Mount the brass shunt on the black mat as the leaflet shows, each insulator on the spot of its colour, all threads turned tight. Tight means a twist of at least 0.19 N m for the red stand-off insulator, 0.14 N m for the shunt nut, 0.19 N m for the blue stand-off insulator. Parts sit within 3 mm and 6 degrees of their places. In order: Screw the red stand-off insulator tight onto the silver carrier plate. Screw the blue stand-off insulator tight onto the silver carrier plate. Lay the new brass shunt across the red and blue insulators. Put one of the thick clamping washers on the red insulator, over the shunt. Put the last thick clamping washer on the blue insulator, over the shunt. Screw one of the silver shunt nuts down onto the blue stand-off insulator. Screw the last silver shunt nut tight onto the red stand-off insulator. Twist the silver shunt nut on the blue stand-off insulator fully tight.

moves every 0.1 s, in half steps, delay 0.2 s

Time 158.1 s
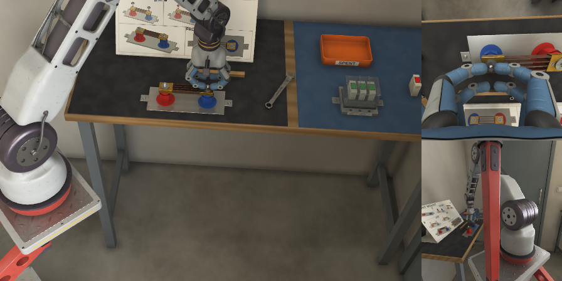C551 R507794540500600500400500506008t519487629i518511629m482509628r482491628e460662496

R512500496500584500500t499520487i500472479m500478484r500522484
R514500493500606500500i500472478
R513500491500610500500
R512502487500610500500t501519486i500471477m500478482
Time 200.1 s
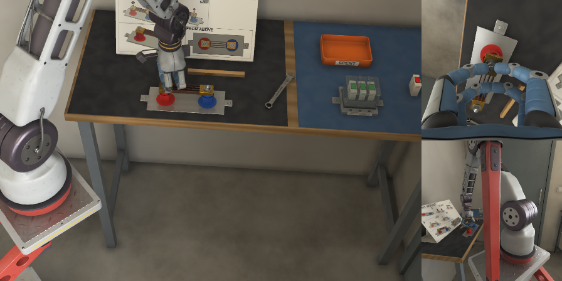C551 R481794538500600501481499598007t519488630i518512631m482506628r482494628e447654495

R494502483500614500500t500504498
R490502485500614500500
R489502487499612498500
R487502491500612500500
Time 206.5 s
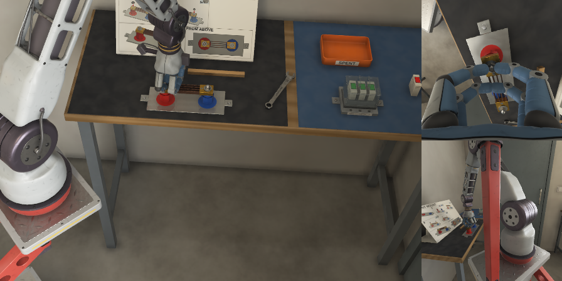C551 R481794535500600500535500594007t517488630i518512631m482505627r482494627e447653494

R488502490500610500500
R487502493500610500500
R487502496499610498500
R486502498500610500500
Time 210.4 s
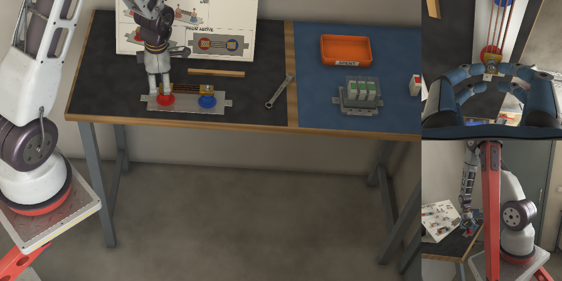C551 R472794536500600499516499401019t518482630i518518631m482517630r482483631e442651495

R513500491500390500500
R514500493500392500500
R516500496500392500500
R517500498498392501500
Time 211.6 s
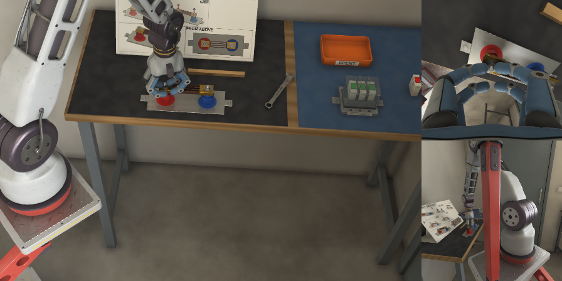C551 R478794533500600500594500533010t518487631i518513631m482511631r482488631e445652493

Rt500515489i500477483m500483487r500517487
Rt500518489i500474482m500481488r500520487
R500502500500504500500t500518488i500473481m500480487
R497502499500522500500i500473480m500479486r500521485
R495502498500542500500t500519487i500472479m500479484
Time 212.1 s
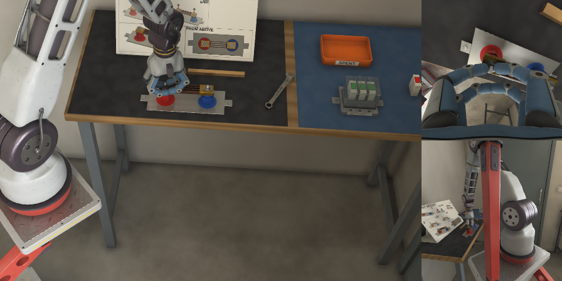C551 R478794533500600500594500533007t518488630i518512630m482506626r482494626e445652493

R492504497500554500500t500519486i500471478m500478483r500522482
R491504500500558500500t501520485i500471476m500478482
R491504500500560500500
R491504500500560500500
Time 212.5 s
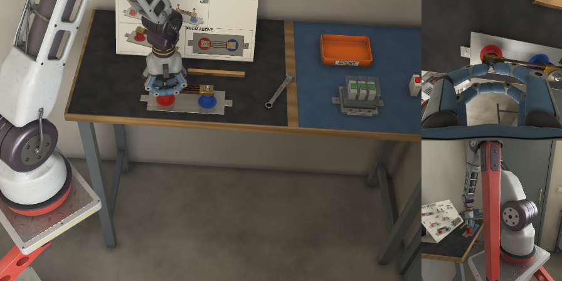C551 R477794533500600500600500510008t517488630i518512631m482505627r482494628e445651493

R491504500498560501500
R492504502498558501500
R490504503500558500500
R490504503500558500500
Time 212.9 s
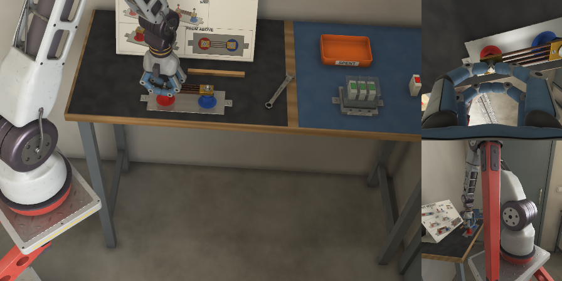C551 R475794533500600500595500470009t520487631i518512631m482505627r482494628e444651493

R490504503498558501500
R490504503498558501500
R493504504500558500500
R493504504500558500500
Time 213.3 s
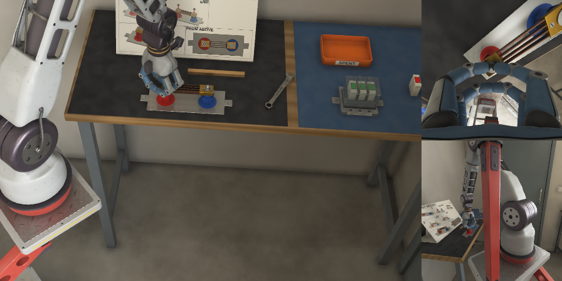C551 R474794534500600500576500435007t520488630i518512630m482505627r482494628e443651494

R491504504498558501500
R491504504498554501500t499516489i500476483m500482487r500518487
R491504500498536501500t499505497i500491496m500493496r500507496
Rt500498500i500500501m500499500r500501500
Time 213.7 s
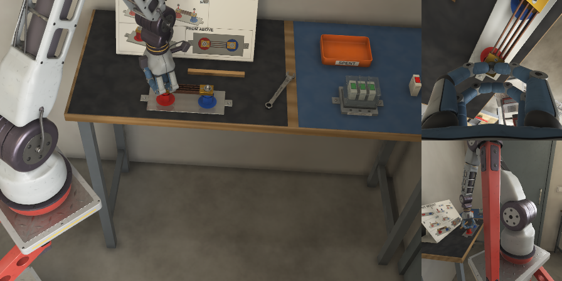C551 R474794535501600500544500410007t520489630i518512630m482505627r482494628e443651494

Ri500501500m500501500r500499500
R492504497t500497500
Ri500501499m500501499r500499499
Rt500496500i500503500m500502500r500498500
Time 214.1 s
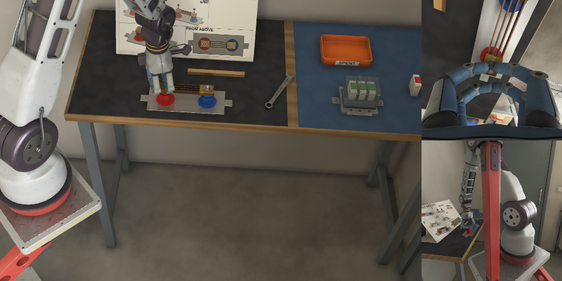C551 R473794536500600500530499405009t520487630i518512631m482506628r482493629e443651495

Rt499494500i500505500m500507501r500493501
Rt499496500i500506500m500508502r500492502
Rt499499500i500502500m500507502r500493502
Rt499501500m500505501
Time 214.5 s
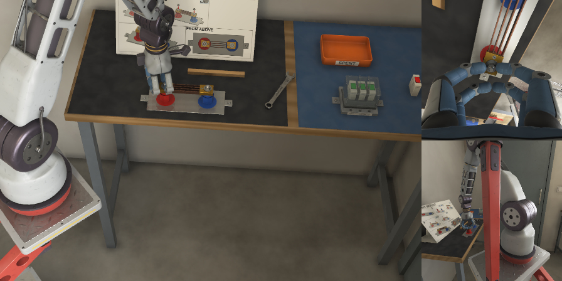C551 R472794536500600499530499405014t520484630i518515631m482508628r482492628e442651495

Rm500503501
Rt500501500i500499500r500499500
R500498500r500499500
R500496500
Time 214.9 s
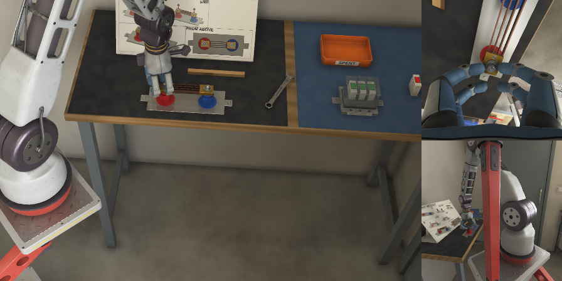C551 R472794536500600499530499405020t518482631i518518631m482517630r482484630e443651495

hold
hold
hold
R506486499500480500500
R515472499500458500500
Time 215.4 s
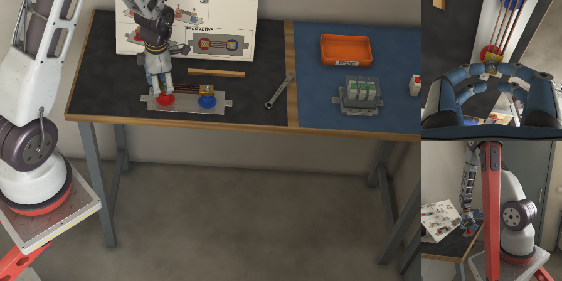C551 R472794536500600499530499405018t519483630i518517631m482517630r482483630e442651495

R540470496500434500500
R564478495501418502500
R579486492501410502500
R581490491500408500500
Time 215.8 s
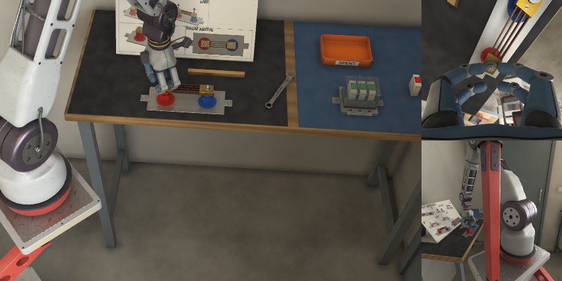C551 R476790535501600500554499416018t519483630i518517631m482517630r482483630e442650492

R582496490499408498500
R581500491500408500500
R572508493500416500500
R562512494500426500500
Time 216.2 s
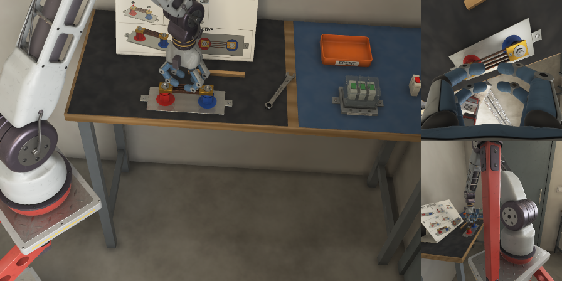C551 R490787534500600500591500458018t519483630i518517631m482517630r482483630e450652490

R547516495499442498500
R532516497500458500500
R517510498500476500500
hold
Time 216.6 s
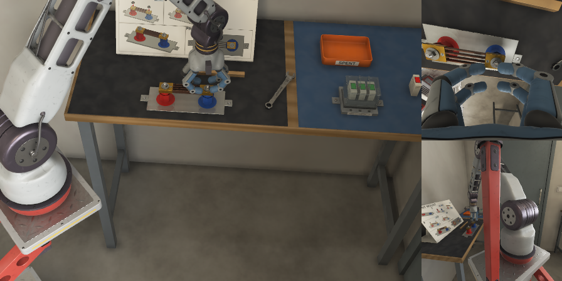C551 R506790532500600500598500517018t519483630i518517631m482517630r482483630e458657490

hold
hold
hold
R502508504500486500500
R504516504500474500500
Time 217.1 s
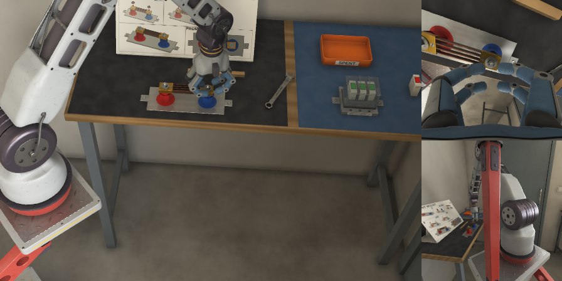C551 R508791531500600500596500528018t519483630i518517631m482517630r482483630e459658490

R504518503500478500500
R500512500t500502500i500498500m500499500r500501500
R500508500t500505500i500495500m500495500r500505500
Ri500495500
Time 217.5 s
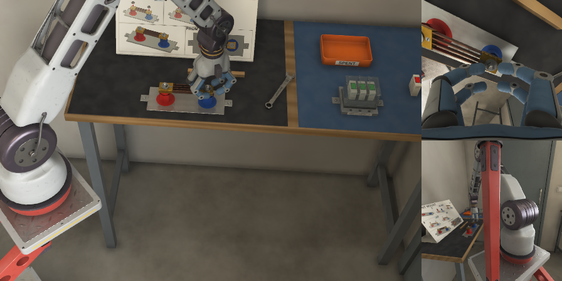C551 R509793532500600500592500539018t519483630i518517631m482517630r482483630e461659491

Rt500504500i500495500m500495500r500505500
Rt500500499i500497499m500498499r500502499
Rt500508494i500487491m500488492r500512492
Rt500515489i500478483m500479484r500521484
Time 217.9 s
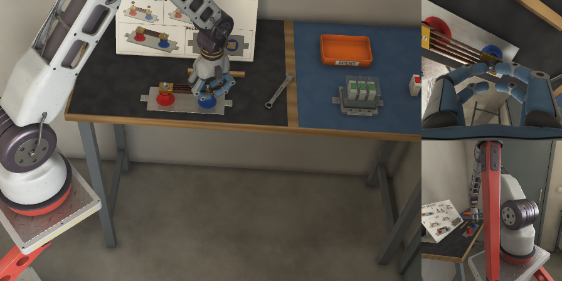C551 R508794532500600500592500540010t519487631i518513631m482512630r482488630e461660492

Rt500516489i500476482m500479484r500521484
Ri500476482m500482487r500518487
Rt499517488i500475481r500518487
R500502500500504500500t499520487i500472479m500479486r500521486
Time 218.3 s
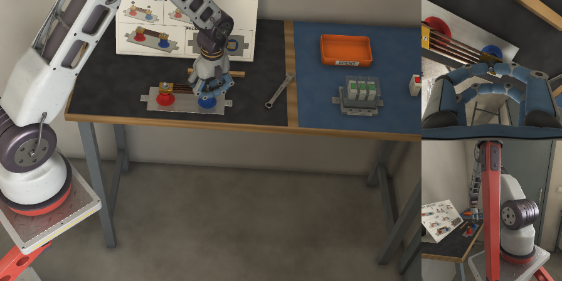C551 R509794532500600500592500540008t519488630i518511630m482506625r482494626e461660492

R497502499500522500500t500520486i500471478m500478485r500522484
R494502496500542500500
R492502497500554500500
R492502497500556500500
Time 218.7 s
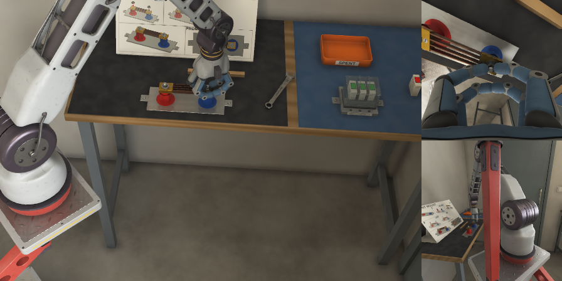C551 R508794532500600500594500534007t518488630i518511630m482505627r482494627e461660492

R491502500500558500500
R491504500500558500500
R490504498500560500500t499521485i500470476m500478483r500523482
R490504498498560501500
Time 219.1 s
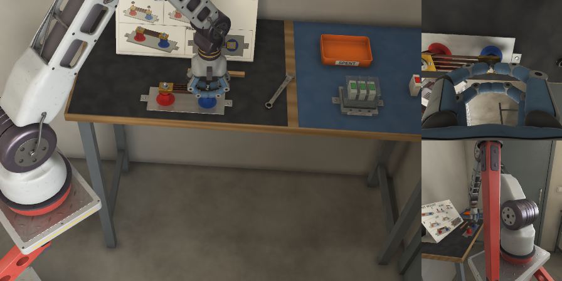C551 R507794532500600501600500497008t519488630i518512631m482505627r482494627e460659491

R490504498498558501500
R490504498498558501500
R487504497498558501500
R487504496499558503500
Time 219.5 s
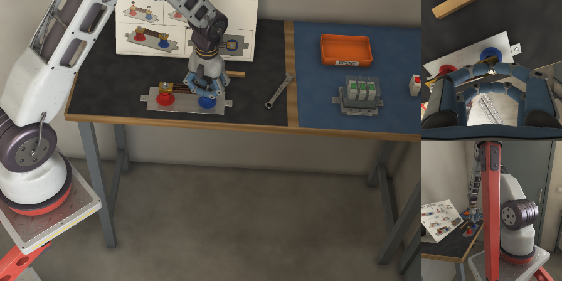C551 R505794533501600501591500458008t518488631i518512631m482505627r482494628e459659492

R487504496499558503500
R484504495498558501500
R482504495498558501500t501521484i500471475m500476481r500525480
R480502492499554503500t501518487i500476480m500475481
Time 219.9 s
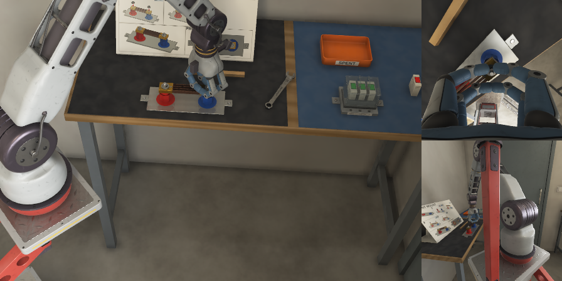C551 R505794534501600501567500426003t517490631i518509630m482505627r482494628e459659493

R482502491499536503500t500511492i500483487m500483488r500518487
Rt500499499i500499497m500498497r500502497
Rt500490502i500512502m500511502r500490502
Rt500490503i500514502m500512502r500488502
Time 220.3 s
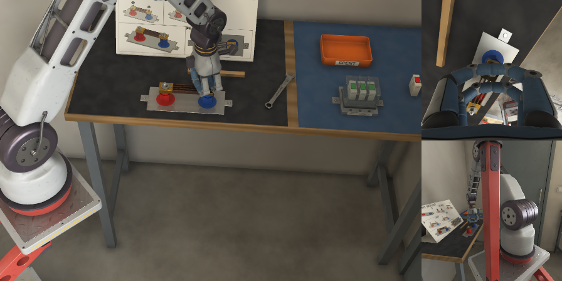C551 R505794536501600501538500408000t519494628i518504628m482505628r482495628e459659493

Ri500516504m500510503
Rt500497501i500515504
Ri500514505
Ri500512505
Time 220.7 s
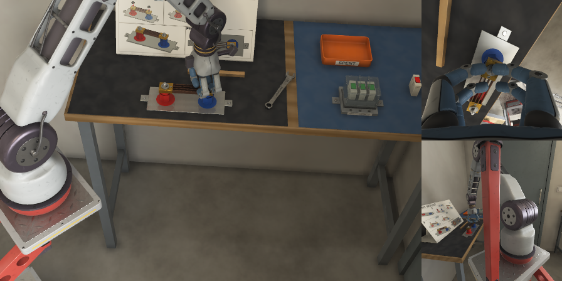C551 R504794535500600500537500407008t518485630i518508627m482514629r482486630e458659493

Ri500501501
Ri500496499
R500498500i500494499
hold
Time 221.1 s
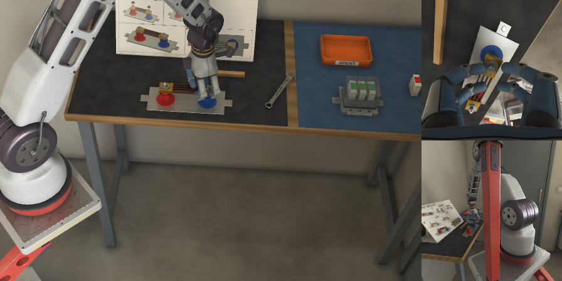C551 R502794534500600500537500407024t518483631i518523632m482517631r482483630e458659493

R500498500
hold
hold
R495478494t500496500i500504500m500504500r500496500
R487452487t500493500i500507500m500508500r500493500
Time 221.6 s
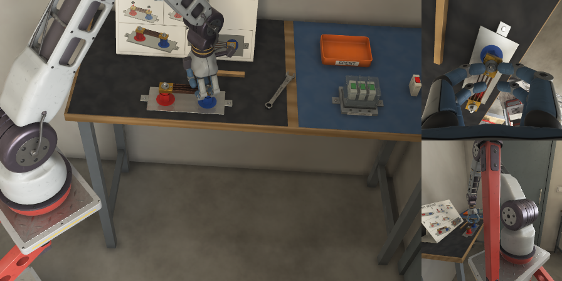C551 R502794534500600500537500407018t518483631i518517631m482517631r482483630e458658493

R475426477t500490501i500510500m500511500r500490500
R471414472t500489500i500511500m500511500r500489500
R471412472t500491501i500510501m500510501r500490501
R474424475
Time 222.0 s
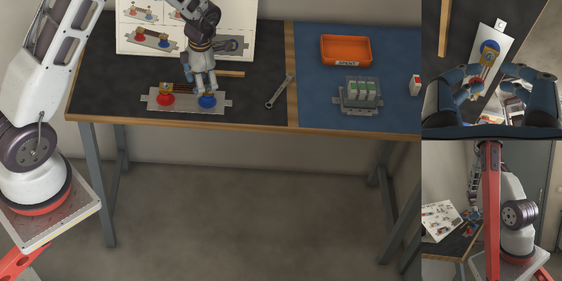C551 R500786532500600500537500407031t518476631i518523631m482523631r482477630e453653488

R479442481r500497501
R484456486
R492476493
hold
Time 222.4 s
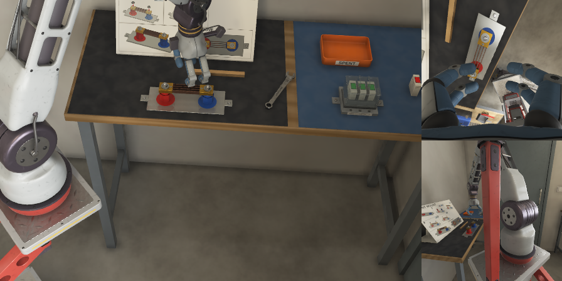C551 R494769527500600500537500407049t518467632i518533632m482533632r482467631e442644478

hold
hold
hold
hold
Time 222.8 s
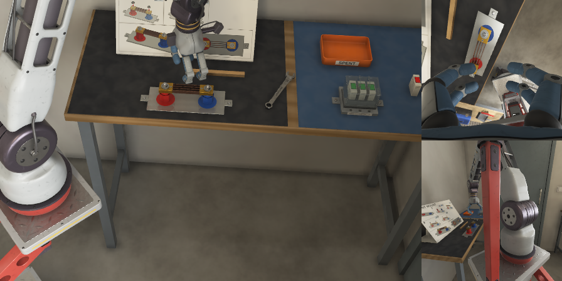C551 R493766526500600500537500407050t518467632i518533632m482533632r482467632e440642477

hold
hold
hold
hold
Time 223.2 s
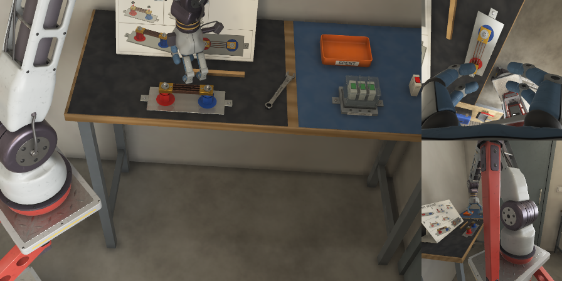C551 R493766526500600500537500407050t518467632i518533632m482533632r482467632e440643477

hold
hold
hold
hold
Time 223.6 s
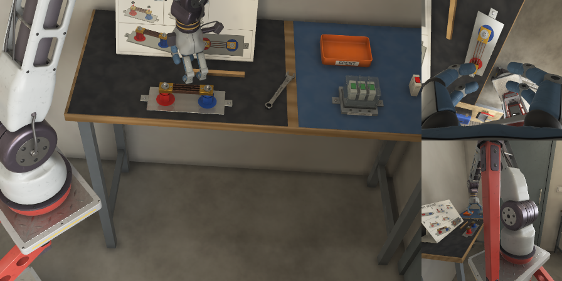C551 R493766526500600500537500407050t518467632i518533632m482533632r482467632e440643477

done
